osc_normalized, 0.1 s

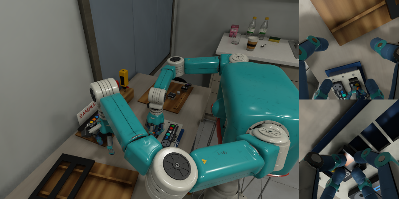R 415 34 73, 4 8 -100, -98 20 -2, 14, tips 0 -14 121, 18 0 123, 0 14 121, -16 0 122. L 516 274 247, 0 0 -100, 96 26 0, 76, tips 0 45 123, 44 0 123, 0 -45 123, -44 0 123. Base. Camera 291 684 757, 18 -79 -59, -98 -22 0

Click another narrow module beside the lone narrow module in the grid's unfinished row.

[0.005, -0.025, 0.050, 0.000, 0.000, 0.000, 0.12, 0.000, -0.045, 0.000, 0.035, 0.000, 0.006, 0.000, 0.050, 0.000, -0.038, 0.000, 0.000, 0.003, 0.000, -0.001, 0.000, 0.000, 0.000, -0.21, 0.000, 0.000, 0.000, 0.000, 0.000, 0.000, 0.000, 0.000, 0.000, 0.000, 0.000, 0.000, 0.000, 0.000, 0.000]
